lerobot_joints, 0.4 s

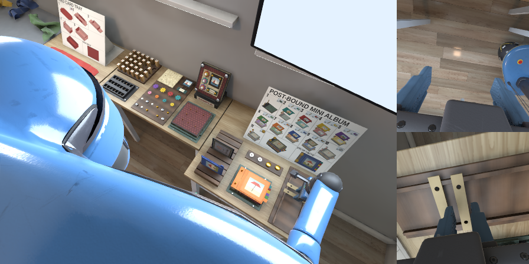R joints 6 5 80 0 -85 83, 457 -257 49, -1 0 -100, -100 -2 1, 26. L joints 70 27 76 0 -103 -70, 258 698 200, 0 0 -100, 0 -100 0, 94. Torso joints 831. Base. Camera 85 35 938, 40 25 -88, 54 -84 0
{"right_j1.pos": 6.4, "right_j2.pos": 4.8, "right_j3.pos": 80.3, "right_j4.pos": 0.2, "right_j5.pos": -85.5, "right_j6.pos": 82.7, "right_grip.pos": 28, "left_j1.pos": 69.8, "left_j2.pos": 26.8, "left_j3.pos": 76.3, "left_j4.pos": 0.0, "left_j5.pos": -103.1, "left_j6.pos": -69.8, "left_grip.pos": 100, "t1.pos": 830.9, "forward.pos": 0.0, "left.pos": 0.0, "turn_left.pos": 0.0}

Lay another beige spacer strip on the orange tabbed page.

{"right_j1.pos": 6.5, "right_j2.pos": 5.3, "right_j3.pos": 76.0, "right_j4.pos": 0.1, "right_j5.pos": -81.2, "right_j6.pos": 83.0, "right_grip.pos": 28, "left_j1.pos": 69.8, "left_j2.pos": 26.8, "left_j3.pos": 76.3, "left_j4.pos": 0.0, "left_j5.pos": -103.1, "left_j6.pos": -69.8, "left_grip.pos": 100, "t1.pos": 830.9, "forward.pos": 0.1, "left.pos": 0.0, "turn_left.pos": 0.0}
